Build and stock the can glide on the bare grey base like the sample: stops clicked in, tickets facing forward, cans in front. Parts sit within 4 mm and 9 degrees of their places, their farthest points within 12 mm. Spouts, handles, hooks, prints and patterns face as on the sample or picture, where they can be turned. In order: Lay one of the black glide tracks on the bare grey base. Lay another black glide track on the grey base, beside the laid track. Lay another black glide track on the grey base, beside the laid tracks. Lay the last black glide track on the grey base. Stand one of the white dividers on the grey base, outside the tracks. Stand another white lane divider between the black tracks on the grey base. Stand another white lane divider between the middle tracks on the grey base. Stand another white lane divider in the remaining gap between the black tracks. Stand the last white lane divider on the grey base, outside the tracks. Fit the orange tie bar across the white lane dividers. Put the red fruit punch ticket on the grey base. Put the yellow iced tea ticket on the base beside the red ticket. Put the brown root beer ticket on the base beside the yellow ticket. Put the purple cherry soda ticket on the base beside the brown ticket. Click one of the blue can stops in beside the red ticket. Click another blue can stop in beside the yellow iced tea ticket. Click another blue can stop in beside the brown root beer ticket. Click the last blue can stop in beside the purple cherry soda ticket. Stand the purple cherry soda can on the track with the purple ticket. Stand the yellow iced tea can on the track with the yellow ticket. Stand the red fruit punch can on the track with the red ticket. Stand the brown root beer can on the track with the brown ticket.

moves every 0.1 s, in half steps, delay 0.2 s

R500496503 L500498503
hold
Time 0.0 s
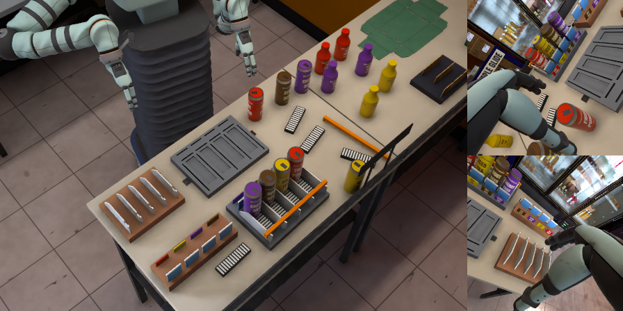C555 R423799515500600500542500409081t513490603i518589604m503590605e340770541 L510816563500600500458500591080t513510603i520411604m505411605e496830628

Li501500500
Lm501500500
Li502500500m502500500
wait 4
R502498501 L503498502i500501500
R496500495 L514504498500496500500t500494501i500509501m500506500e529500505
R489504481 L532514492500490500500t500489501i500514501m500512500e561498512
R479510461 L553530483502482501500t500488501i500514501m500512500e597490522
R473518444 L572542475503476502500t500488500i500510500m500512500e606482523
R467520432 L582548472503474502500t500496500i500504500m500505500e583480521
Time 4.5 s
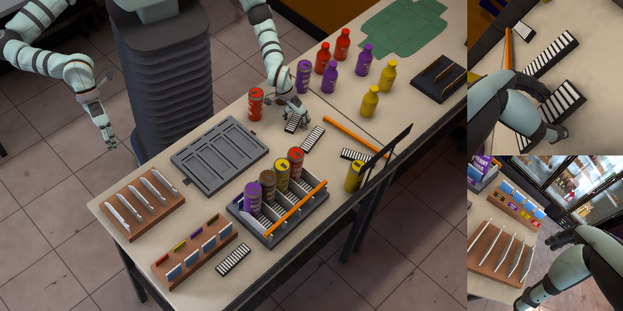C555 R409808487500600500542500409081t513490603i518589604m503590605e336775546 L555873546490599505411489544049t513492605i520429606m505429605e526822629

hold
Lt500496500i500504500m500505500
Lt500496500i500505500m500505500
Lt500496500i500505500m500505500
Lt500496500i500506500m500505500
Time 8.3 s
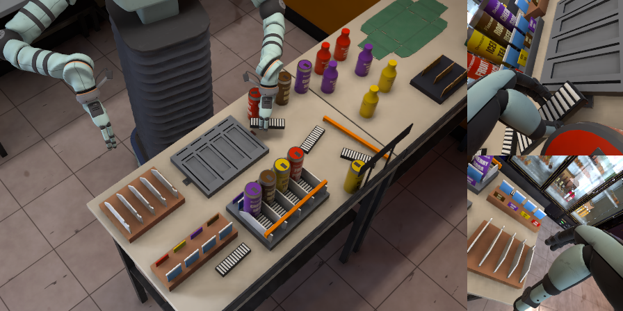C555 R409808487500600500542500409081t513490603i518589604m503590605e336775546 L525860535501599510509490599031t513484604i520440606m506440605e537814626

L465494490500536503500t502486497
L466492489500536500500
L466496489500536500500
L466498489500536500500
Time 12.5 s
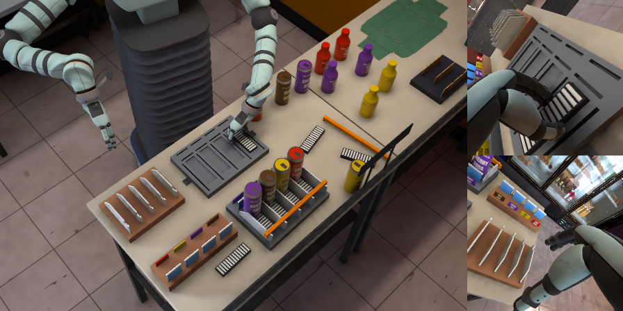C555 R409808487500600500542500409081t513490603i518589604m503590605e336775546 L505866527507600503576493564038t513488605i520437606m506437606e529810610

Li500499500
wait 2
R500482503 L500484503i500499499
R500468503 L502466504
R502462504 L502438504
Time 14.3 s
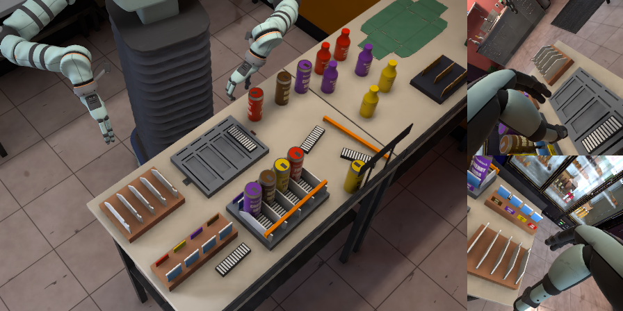C555 R409801487500600500542500409081t513490603i518589604m503590605e336771545 L505810527502600500577499564046t513491605i520432606m506432606e547786605

hold
hold
hold
B502501505
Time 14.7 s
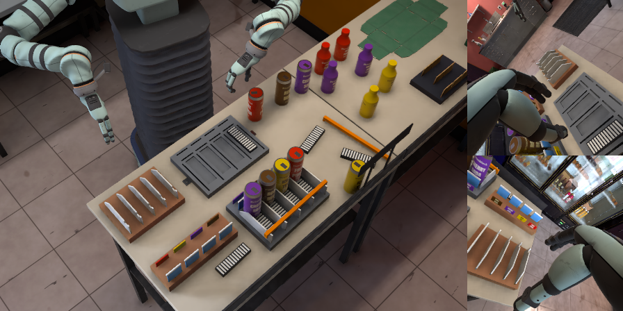C555 R409801487500600500542500409081t513490603i518589604m503590605e336771545 L505801527500600500577500564046t513491605i520432606m506432606e547783604

B507506518
B513512535
B518517549
B521519558
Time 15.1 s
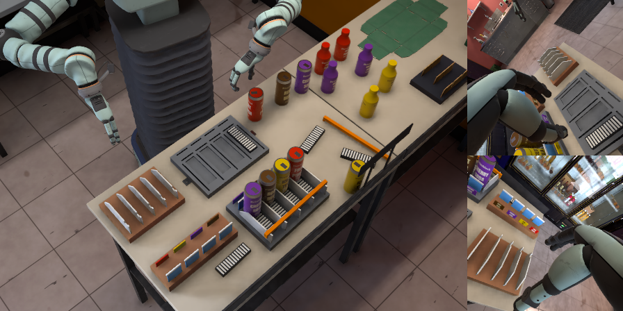C555 R415801486501600500545500411081t513490603i518589604m503590605e339771542 L510800529501600500574499567046t513491605i520432606m506432606e549784606

R512496501499500502500 B522520560
B520519555
B516515543
R487494507 B510509528
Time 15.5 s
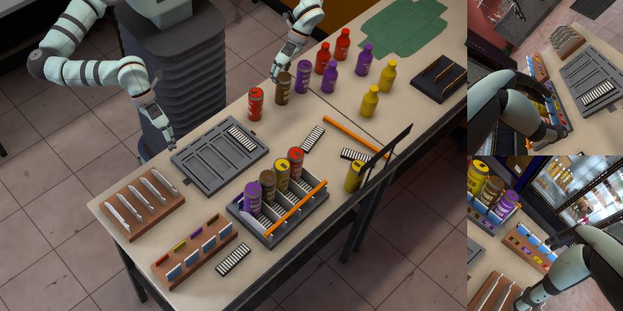C555 R456801479499600500560500420081t513490603i518589604m503590605e367771522 L541801538500600500561500579046t513491605i520432606m506432606e563784621

hold
hold
hold
hold
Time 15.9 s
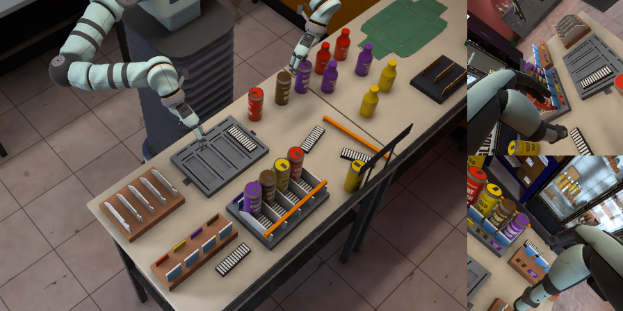C555 R470800480500600500565500424081t513490603i518589604m503590605e382771514 L551801545500600500556500583046t513491605i520432606m506432606e570784631

hold
hold
hold
hold
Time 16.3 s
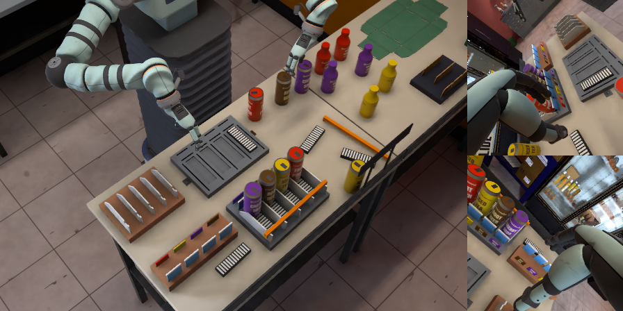C555 R468801479500600500565500424081t513490603i518589604m503590605e383771514 L549801544500600500556500583046t513491605i520432606m506432606e569784630

hold
hold
R499498502 L499498502
R502504501e502502497 L502506501e503500500
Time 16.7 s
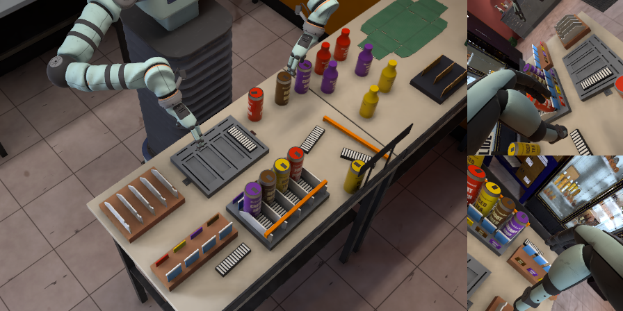C555 R469800479500600500565500424081t513490603i518589604m503590605e382771514 L550801544500600500556500583046t513491605i520432606m506432606e570784630

R503514502e500506497 L503516502e509504502
R502524504e498514496 L502526504e510514503
R500532503e498522496 L500532503e512524501
R499540502e498530496 L498540503e512532501
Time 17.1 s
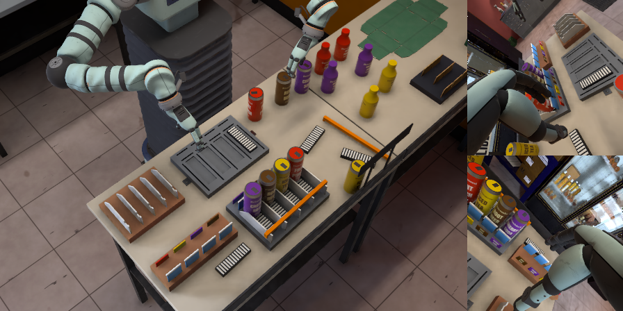C555 R469804479500600500565500424081t513490603i518589604m503590605e382772514 L550804544500600500556500583046t513491605i520432606m506432606e570784630

R498550503e500538497 L500548503e510538503
R499544502e501536496 L500546503e509536502
R500538503e502532494 L500538503e508534499
R500536503500500500500e502532494 L500536503e510534497
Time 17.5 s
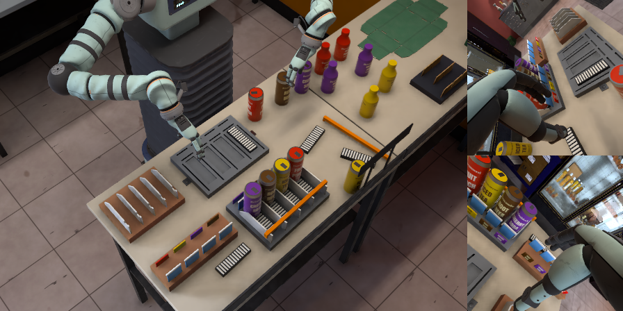C555 R469814479500600500565500424081t513490603i518589604m503590605e382778514 L550814544500600500556500583046t513491605i520432606m506432606e573791631

R500536503e502532494 L500538503e510536497
R500538503e502534494 L500538503e510538497
R500538503e502534494 L500540503502500501500e510538497
R499536502e502534494 L498538503e511538496
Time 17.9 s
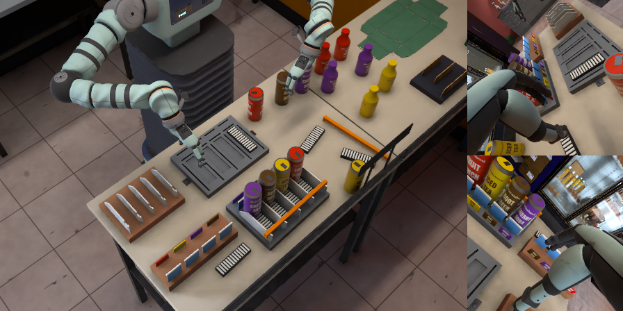C555 R469824479500600500565500424081t513490603i518589604m503590605e381785513 L550824544500600500556500583046t513491605i520432606m506432606e575799631

R498538503e502534494 L499536502e511538496
R499540504502500501500e502534494 L500538503e511540499
R500536503e502532494 L500536503e511538499
R500534503e502530494 L500536503e512536497
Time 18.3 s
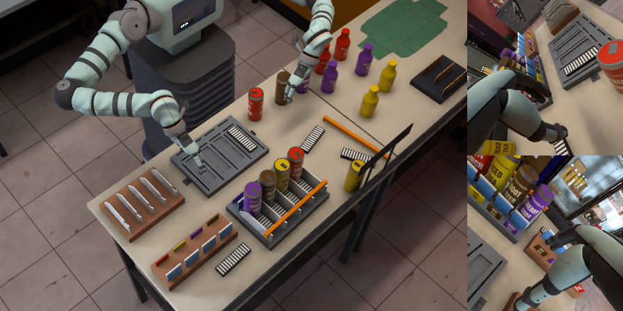C555 R469832479500600500565500424081t513490603i518589604m503590605e381792512 L550832544500600501556499583046t513491605i520432606m506432606e577807631

R500536503e501530496 L500536503e512538497
R499536502e501532496 L500536503e512538497
R499536502e501530496 L499538502e512536497
R499534504e502528494 L498536503e512536497
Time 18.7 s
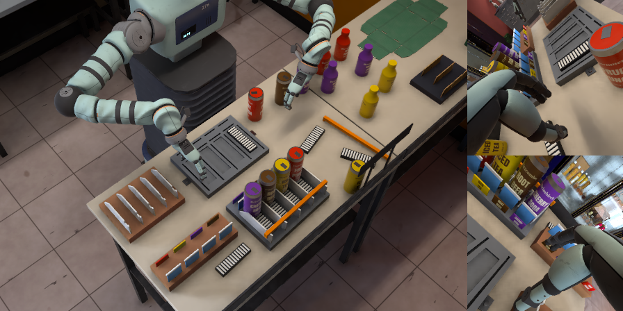C555 R469842479499600501565501424081t513490603i518589604m503590605e381799511 L550842544500600501556499583046t513491605i520432606m506432606e580816631

R499532504e501526496 L498532503e514534495
R499534502e501526496 L500534503e515534497
R499534502e501524496 L500534503e515534497
R499528502498500499500e501520496 L500528503e516530495
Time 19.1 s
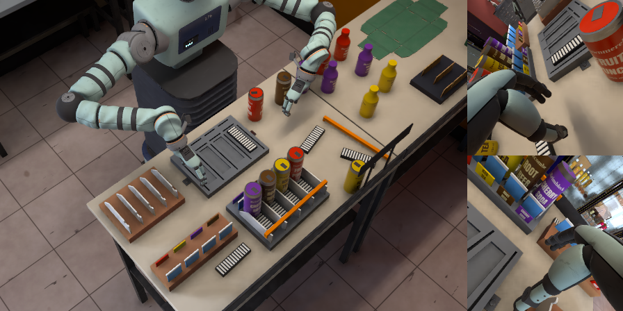C555 R469851479499600501565501424081t513490603i518589604m503590605e380804510 L550851544500600501556499583046t513491605i520432606m506432606e583823630

R499518504e501514498 L499520504498500499500e516524495
R499508504e501506498 Le512512497
R498498503
hold
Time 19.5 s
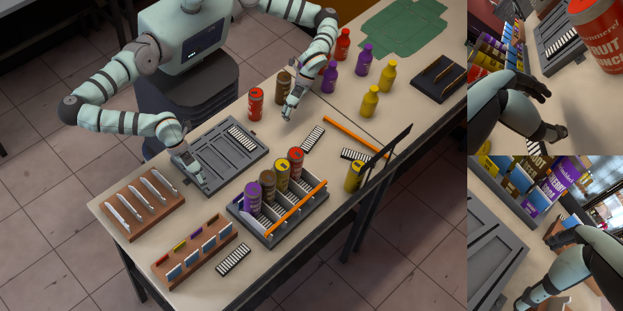C555 R469857479500600500565500424081t513490603i518589604m503590605e380807510 L550857544500600500556499583046t513491605i520432606m506432606e587830630

hold
hold
hold
Le500494500
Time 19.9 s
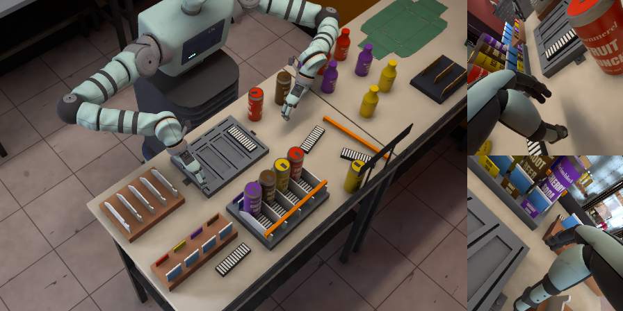C555 R469856479500600500565500424081t513490603i518589604m503590605e380806510 L550856545501600500556500583046t513491605i520432606m506432606e588829630

Le505472504
L498498503e508456506
R499498504 Le506454505
Le505462504
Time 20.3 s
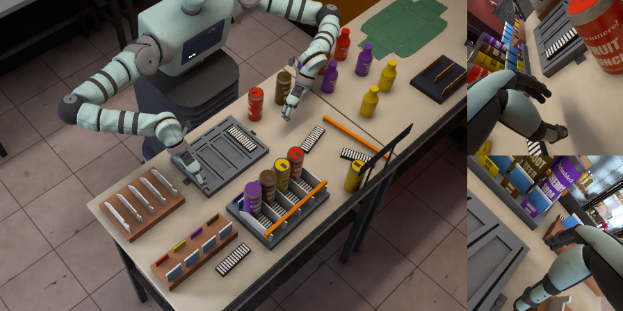C555 R469856479500600500565500424081t513490603i518589604m503590605e380806510 L550857544500600500556500583046t513491605i520432606m506432606e588826630

L502498501
hold
hold
hold
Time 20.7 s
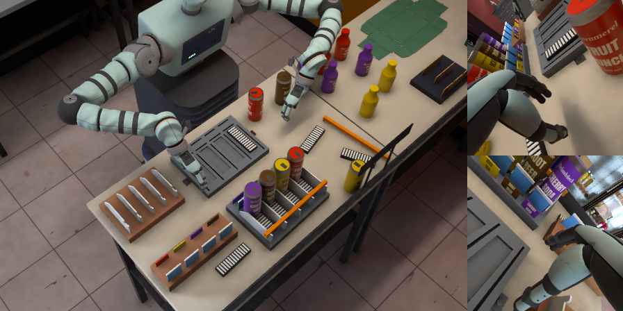C555 R469856479500600500565500424081t513490603i518589604m503590605e380807510 L550857544500600500556500583046t513491605i520432606m506432606e589818631

L512498494498498499500t500501500i500498500m500498500
L531500483
L554502466498496496500
L573502450495492494500t500501500
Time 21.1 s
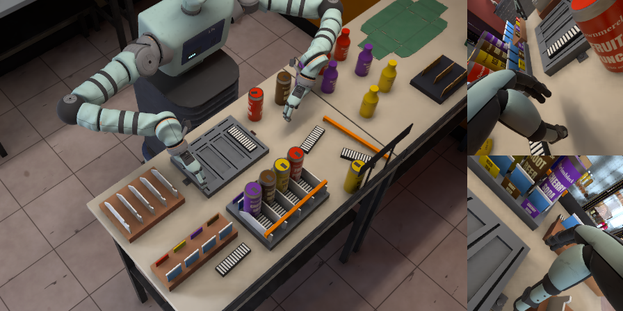C555 R469856479500600500565500424081t513490603i518589604m503590605e380807510 L552857543501600500555500583047t513491605i520431606m506431606e589819631

L583502445493492492500
L587502443495492491500
L587500443495490491500
L587500443495490491500
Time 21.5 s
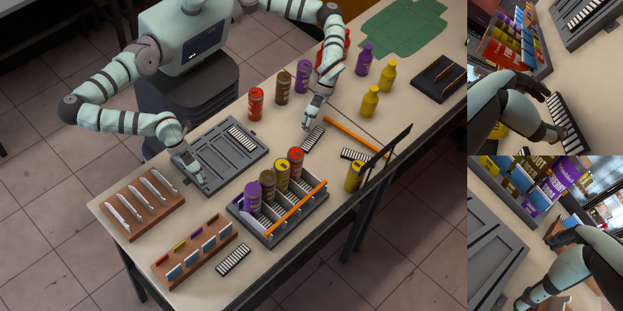C555 R469856479500600500565500424081t513490603i518589604m503590605e380807510 L569858532505600497551500586049t513492605i520430606m506430606e588820625

L588502441495492491500
L587504443495492491500
L576514450495492491500
L562524459496492492500
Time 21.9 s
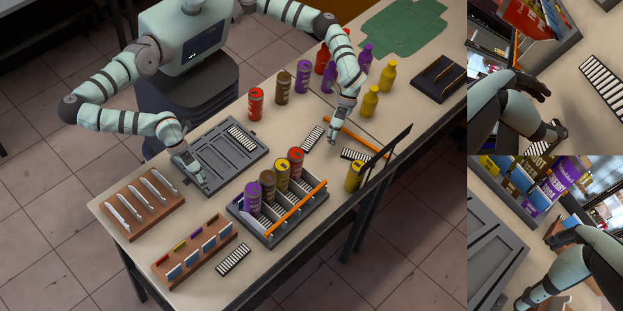C555 R469856479500600500565500424081t513490603i518589604m503590605e380807510 L586858520510599495546500589049t513492605i520430606m506430606e583822613

L538530476498494493500
L516528492498496493500
L504516501
hold
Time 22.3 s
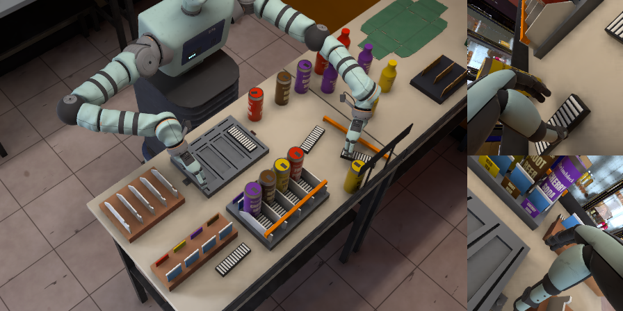C555 R469857479500600500565500424081t513490603i518589604m503590605e380807510 L600865510514599494542500591049t513492605i520430606m506430606e575822600

hold
hold
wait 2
L498496506
hold
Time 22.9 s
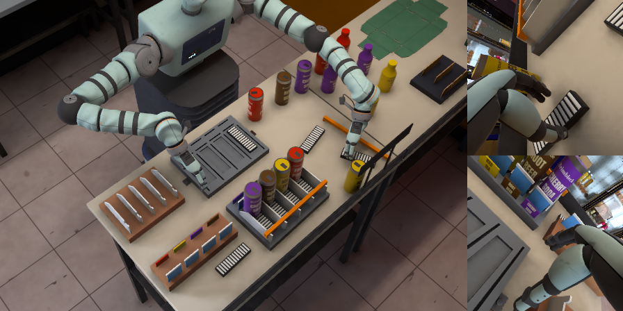C555 R469857479500600500565500424081t513490603i518589604m503590605e380807510 L600866510516598493541500591049t513492605i520430606m506430606e574823599

hold
hold
Le498490496
Le500482497
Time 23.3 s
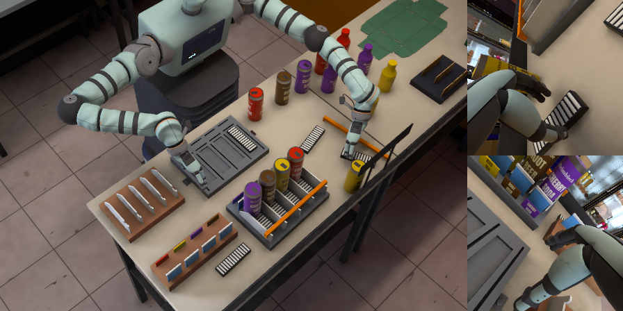C555 R469856479500600500565500424081t513490603i518589604m503590605e380807510 L600866510516598493541500591049t513492605i520430606m506430606e575823600

Le498478496
Le496476495
Le496478492
Le496482492
